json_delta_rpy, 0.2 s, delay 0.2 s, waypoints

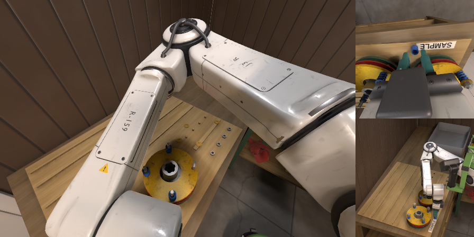R 528 143 890, 0 0 -100, -11 99 0, 32. Base. Camera 493 130 1303, 44 -56 -70, -79 -62 0

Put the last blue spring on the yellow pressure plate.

{"arm": {"position": {"x": -0.2, "y": 0.0, "z": -17.6}, "rotation": {"roll": 0.0, "pitch": 0.0, "yaw": 0.1}}, "base": {"forward": 0.1, "left": 0.0, "turn_left": 0.0}}
